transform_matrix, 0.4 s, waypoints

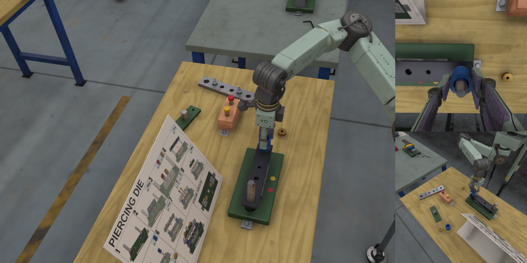R 642 47 123, 1 0 -100, 0 -100 0, 36. Base. Camera 520 863 1048, 26 -63 -73, -95 -30 -8
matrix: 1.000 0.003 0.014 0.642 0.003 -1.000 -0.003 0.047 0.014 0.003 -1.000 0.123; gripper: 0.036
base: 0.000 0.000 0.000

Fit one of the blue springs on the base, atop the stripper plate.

matrix: 1.000 0.003 0.015 0.642 0.003 -1.000 -0.003 0.046 0.015 0.003 -1.000 0.112; gripper: 0.000
